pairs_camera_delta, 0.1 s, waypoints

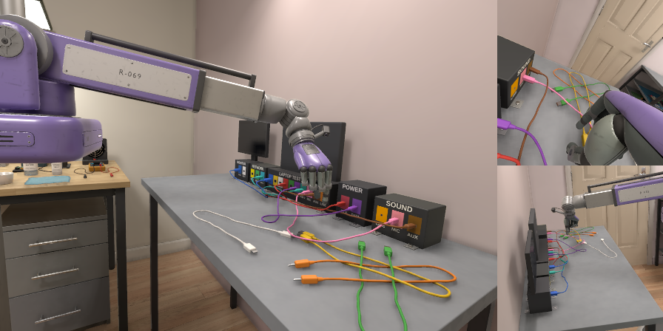R 178 75 651, 10 98 19, 20 17 -97, 7, tips 15 29 122, 16 68 123, 7 34 84, -9 31 77, -18 31 68. Base. Camera 248, 5 -99 -14

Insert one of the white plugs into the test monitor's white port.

position x=-16 y=+2 z=-7 rotation rx=-0.6 ry=+5.8 rz=+1.3 grip=+1 thumb thumb_x=+0 thumb_y=+0 thumb_z=+0 index index_x=+0 index_y=-1 index_z=+0 middle middle_x=+0 middle_y=+0 middle_z=+1 ring ring_x=+0 ring_y=+0 ring_z=+1 little little_x=+0 little_y=+1 little_z=+2 | base forward=+1 left=-1 turn_left=+0.0
